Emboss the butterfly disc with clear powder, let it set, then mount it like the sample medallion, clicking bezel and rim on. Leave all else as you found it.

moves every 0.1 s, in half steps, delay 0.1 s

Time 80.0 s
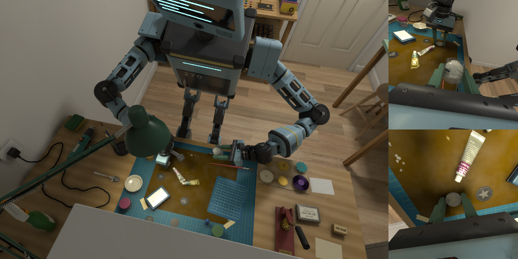C556 R474749364500600499473500404037e415676410 L532727369413542524526500596042e643693400

R500502500
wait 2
R498502501501500502510
R498502501501500502509
R500502500
hold
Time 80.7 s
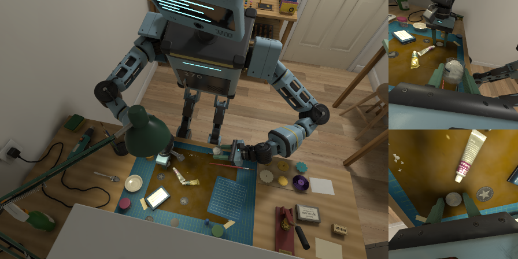C556 R474750364500600500473499404046e415676410 L532727369413542524526500596042e643693400

hold
hold
R500494500
R500482500
R500458500
R498436501500498500516
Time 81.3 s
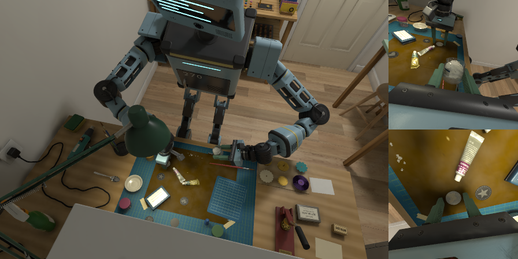C556 R474745364500600500473500404046e414674410 L532727369413542524526500596042e643693400

R496422505500488500500e484452501 L493498504
R490426514500476500500 L483498506
R478450529502450499500 L459498515
R465482545502426499500 L437496524
R457500552502410499500 L418496532
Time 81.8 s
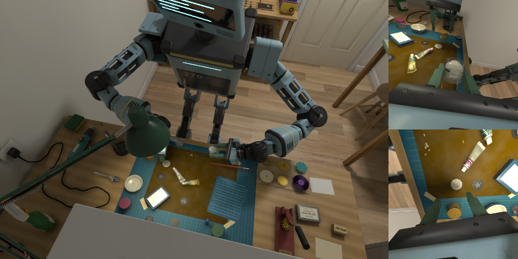C556 R470730370500600499510499400062e406665414 L523727373413542524526500596042e638697397

R456508557502402499500 L410494535500500500500
R456508557502400499500 L412494534
R457508559501398502500e455490548 L418494532
R457510559500400500500e460486548 L440496525
R456510557502400499500e460488552 L462498515
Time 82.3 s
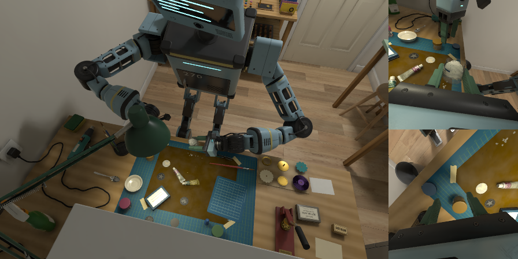C556 R457732386500600499587499451062e394663427 L501725381413542524527500596042e623705389

R458508556503400501500e461490554 L481498508
R462506551502410499500
R470506541502430499500
R481504526500454500500
R492502513501478502500
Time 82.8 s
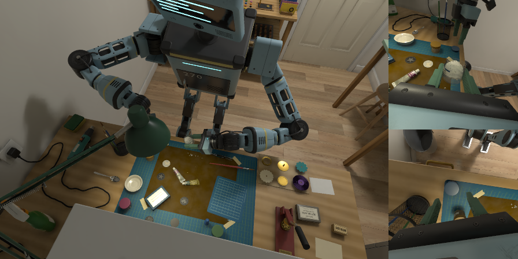C556 R448734399500600499598500522062e386661440 L498725382413542524526500596042e621705389

hold
hold
R500500500500500500500
hold
hold
R500510500
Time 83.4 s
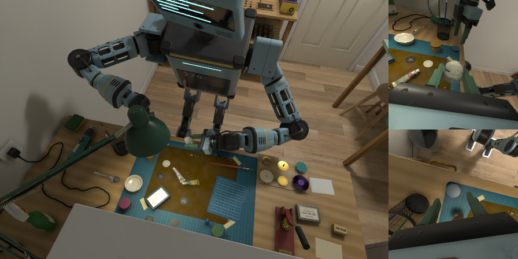C556 R448734399500600500597500525062e385661440 L499725382413542524526500596042e621705389

R500524500
R502540499
R502550499
R500550500
R500542500
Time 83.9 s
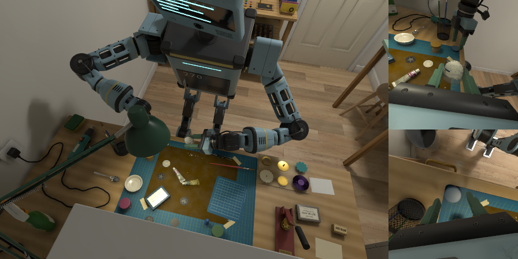C556 R448745399500600500597500525062e387667439 L499725382413542524526500596042e621705389

R500528500
R500516500
R500508500
Re501494497
R500500500
